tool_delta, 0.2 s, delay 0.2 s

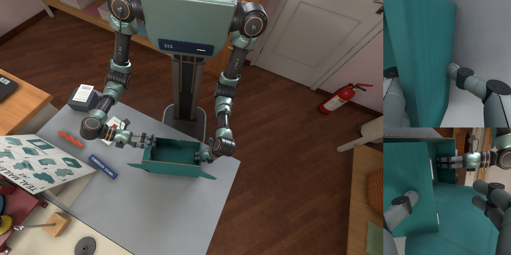R -141 734 270, 88 47 -8, 47 -88 -4, 72, tips 0 -47 145, 12 41 147, -12 41 147. L 102 891 246, -33 94 2, 94 33 -9, 2, tips 0 7 141, 12 -13 145, -12 -13 146. Base. Camera 914, 6 90 44, 100 -7 0

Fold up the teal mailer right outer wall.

R499458458498500500512t500494500i500507500m500507500 L502500507500501500498t500481489i500521490m500522489 B500500500
